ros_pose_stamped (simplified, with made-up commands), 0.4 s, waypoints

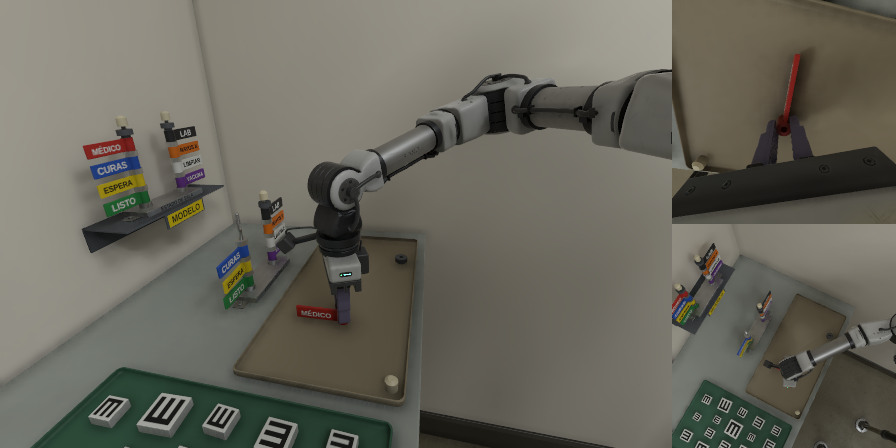R 620 179 26, 0 0 -100, 86 -51 0, 18. Camera 256 467 381, 73 -57 -38, -63 -78 -5
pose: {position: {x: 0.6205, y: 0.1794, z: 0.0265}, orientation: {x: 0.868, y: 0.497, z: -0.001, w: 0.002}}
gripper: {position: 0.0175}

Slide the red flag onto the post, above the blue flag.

pose: {position: {x: 0.6338, y: 0.1846, z: 0.0820}, orientation: {x: 0.839, y: 0.544, z: -0.002, w: -0.001}}
gripper: {position: 0.0004}
